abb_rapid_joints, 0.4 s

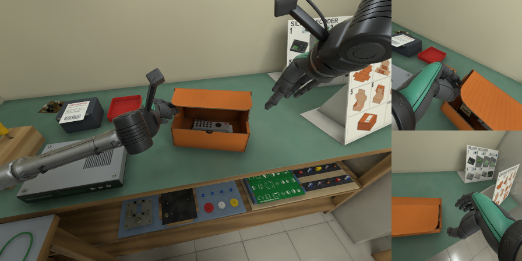R joints 109 56 -83 123 63 -83 100, 522 -130 215, 17 31 -93, 90 -44 1, 61, tips 15 9 124, 21 85 125, 4 85 125, -13 85 122, -28 87 109. L joints 57 53 -60 130 7 -80 141, 557 133 131, 66 -49 -56, -60 -80 0, 2, tips 16 -36 124, 22 -55 126, 4 -50 124, -12 -48 121, -28 -50 109. Torso joints 206. Base. Head 7 34. Camera 161 11 437, 71 10 -70, 12 -99 -2
T_ROB_R: MoveAbsJ [108.5,56.1,-83.0,123.0,62.6,-83.4,100.3], vmax, fine, tool0;
T_ROB_R: g_MoveTo 60.7;
T_ROB_R: Set_thumb [15.0,9.0,124.1];
T_ROB_R: Set_index [20.7,84.9,125.3];
T_ROB_R: Set_middle [3.7,84.6,124.9];
T_ROB_R: Set_ring [-12.7,84.7,121.8];
T_ROB_R: Set_little [-27.8,86.9,109.4];
T_ROB_L: MoveAbsJ [57.3,53.5,-59.9,130.1,7.4,-80.5,140.7], vmax, fine, tool0;
T_ROB_L: g_MoveTo 1.8;
T_ROB_L: Set_thumb [16.1,-35.5,124.0];
T_ROB_L: Set_index [21.6,-54.5,126.0];
T_ROB_L: Set_middle [3.9,-50.0,123.6];
T_ROB_L: Set_ring [-11.9,-48.2,121.0];
T_ROB_L: Set_little [-27.5,-49.9,109.4];
Set_torso [205.7];
Set_base [0.0,0.0,0.0];
Set_head [6.8,34.5];

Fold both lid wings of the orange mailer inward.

T_ROB_R: MoveAbsJ [114.2,34.2,-82.6,101.6,74.5,-89.4,75.7], vmax, fine, tool0;
T_ROB_R: g_MoveTo 61.2;
T_ROB_R: Set_thumb [15.1,9.1,124.1];
T_ROB_R: Set_index [20.5,85.6,124.6];
T_ROB_R: Set_ring [-12.9,84.9,121.8];
T_ROB_R: Set_little [-28.0,86.1,109.3];
T_ROB_L: MoveAbsJ [57.5,53.6,-59.9,130.1,8.3,-80.0,140.0], vmax, fine, tool0;
T_ROB_L: g_MoveTo 0.0;
T_ROB_L: Set_thumb [15.5,-51.6,118.0];
T_ROB_L: Set_index [19.6,-38.5,119.0];
T_ROB_L: Set_middle [3.9,-49.0,123.6];
T_ROB_L: Set_ring [-11.9,-47.2,121.0];
T_ROB_L: Set_little [-27.6,-50.7,109.4];
Set_torso [204.3];
Set_base [0.0,0.1,0.0];
Set_head [6.8,34.4];
